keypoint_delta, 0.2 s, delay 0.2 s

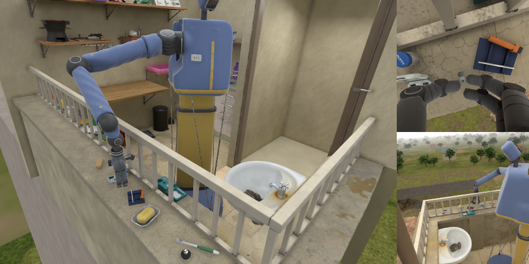R -374 826 1031, 3 100 -3, 43 -4 -90, 7, tips 0 -16 158, 15 16 160, -15 12 159. Base. Camera 1693, 2 43 90, 100 -5 0

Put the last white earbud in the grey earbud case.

R465481516500501488496500496t500501500i500496498m500500500 B500500500
